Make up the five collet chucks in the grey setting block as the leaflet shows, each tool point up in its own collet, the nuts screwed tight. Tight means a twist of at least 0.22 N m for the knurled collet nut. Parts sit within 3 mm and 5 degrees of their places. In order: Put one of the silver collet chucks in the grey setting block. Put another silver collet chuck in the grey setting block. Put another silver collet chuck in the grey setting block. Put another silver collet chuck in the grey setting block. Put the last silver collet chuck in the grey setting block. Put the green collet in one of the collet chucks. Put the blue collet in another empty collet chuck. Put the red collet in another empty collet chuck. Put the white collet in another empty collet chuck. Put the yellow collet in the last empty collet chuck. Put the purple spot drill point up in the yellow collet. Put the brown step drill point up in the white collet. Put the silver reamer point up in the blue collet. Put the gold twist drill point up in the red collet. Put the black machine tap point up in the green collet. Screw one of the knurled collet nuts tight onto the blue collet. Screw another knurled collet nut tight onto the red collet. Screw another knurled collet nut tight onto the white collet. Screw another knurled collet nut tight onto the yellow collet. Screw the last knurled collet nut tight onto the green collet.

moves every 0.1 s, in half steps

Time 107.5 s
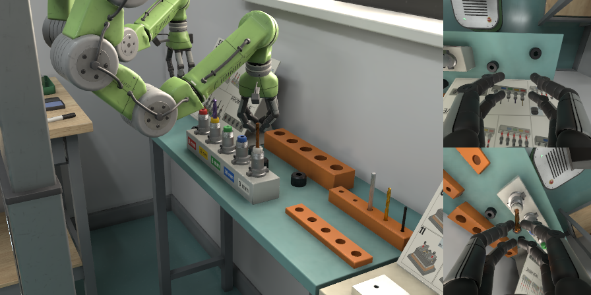C523 R520611559503597525401500512009t518489647i518514647m482508646r482491646e459583505 L462612679501600500455500589042t518529646i518471647m482471646r482529646e423572616

Rt500493499i500506499m500509500r500491500
Ri500504499m500508500
Rt500498500i500501500r500495501
R498496496m500503500
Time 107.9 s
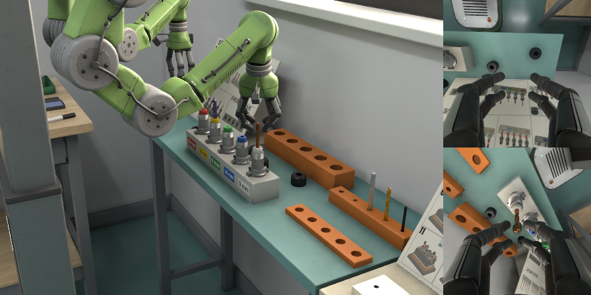C523 R520611559503597525401500512020t518482646i518518646m482516646r482483646e459583505 L462612679501600500455500589042t518529646i518471647m482471646r482529646e423572616

R500484497
R500470497
R504452495
R513442490e512452504
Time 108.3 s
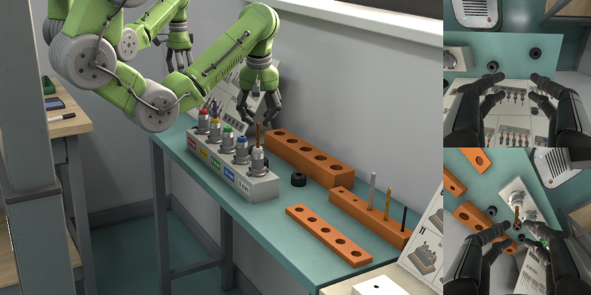C523 R520605559503597526401500512020t518482647i518518647m482518646r482482647e460580506 L462612679501600500455500589042t518529646i518471647m482471646r482529646e423572616

R533462478
R557492463
R580516451 L500498497
R593528444
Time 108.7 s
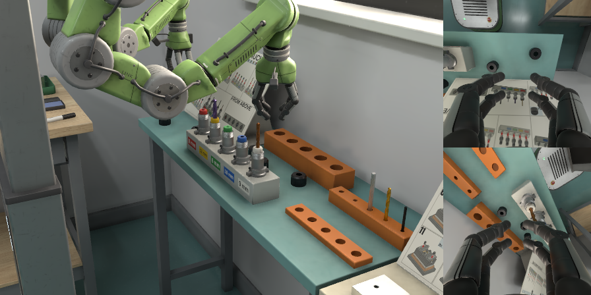C523 R531602552503597526401500512019t518482647i518518647m482518646r482482647e466574507 L462612679501600500455500589042t518529646i518471647m482471646r482529646e423572616

R598532440
R598532437
R597532439
R596532440
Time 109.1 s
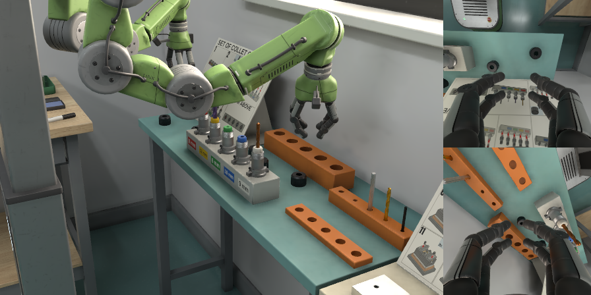C523 R553609540502597526401499512019t518482647i518518647m482518646r482482647e480574507 L462612679501600500455500589042t518529646i518471647m482471646r482529646e423572616

R597530439
R596530440
R592530445
R583526451
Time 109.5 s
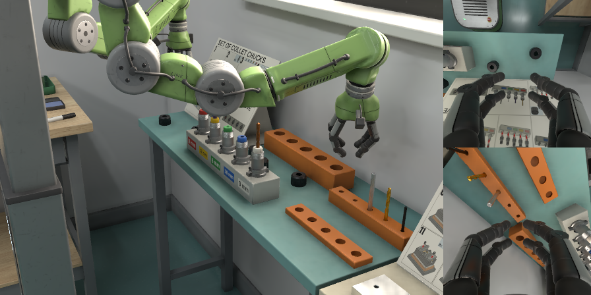C523 R573616528502597526401499512019t518482647i518518647m482518646r482482647e497571504 L462612679501600500455500589042t518529646i518471647m482471646r482529646e423572616

R561518462
R536510477
R514504488
hold
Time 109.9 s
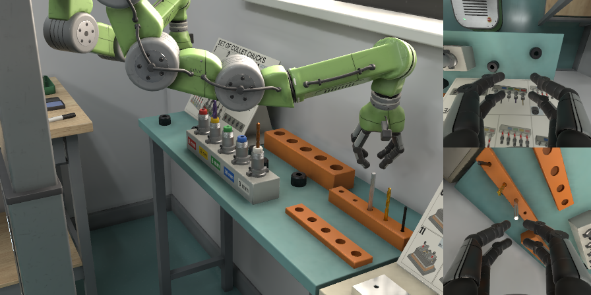C523 R583619522502597526401499512019t518482647i518518647m482518646r482482647e504568502 L463612679501600500455500589042t518529646i518471647m482471646r482529646e423572616

R497498500
hold
hold
hold
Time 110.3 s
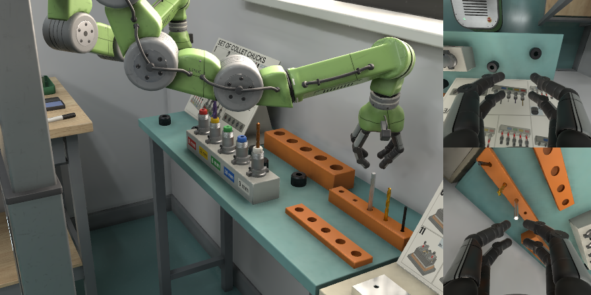C523 R583619522503597526401500512019t518482647i518518647m482518646r482482647e504568502 L462612679501600500455500589042t518529646i518471647m482471646r482529646e423572616

R500500500
hold
hold
R497498500
hold
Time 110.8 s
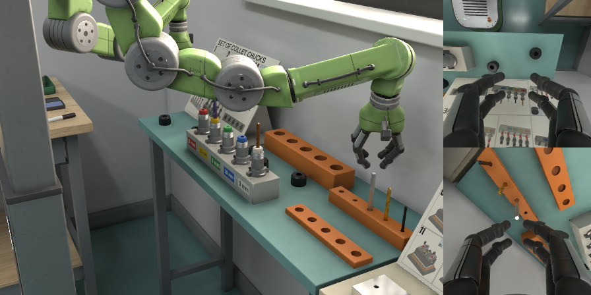C523 R583619522503597526401500512019t518482647i518518647m482518646r482482647e504568502 L462612679501600500455500589042t518529646i518471647m482471646r482529646e423572616

hold
R498510499e504514501
R497520500e502518501
R497530500e499514502
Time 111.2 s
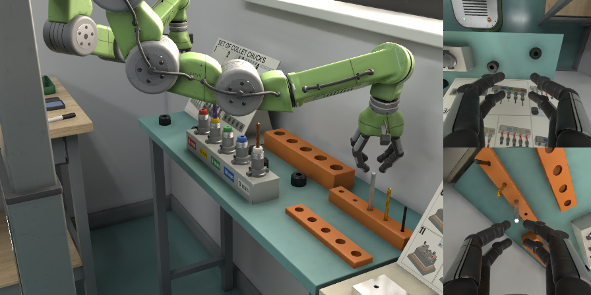C523 R583622523503597526401500512019t518482647i518518647m482518646r482482647e504571503 L462612679501600500455500589042t518529646i518471647m482471646r482529646e423573616

R497532500
R497532500
R498524499
R498512499
